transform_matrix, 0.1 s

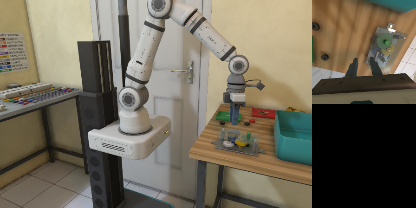R 494 58 906, 0 0 -100, 37 -93 0, 33. Base. Camera 593 -821 1236, -44 85 -29, 89 45 -2
matrix: 0.930 0.367 -0.002 0.494 0.367 -0.930 0.002 0.058 -0.001 -0.002 -1.000 0.906; gripper: 0.033
base: 0.000 0.000 0.000

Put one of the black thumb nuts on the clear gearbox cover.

matrix: 0.793 0.609 -0.005 0.474 0.609 -0.793 0.009 0.103 0.001 -0.011 -1.000 0.905
base: 0.000 0.000 -0.001
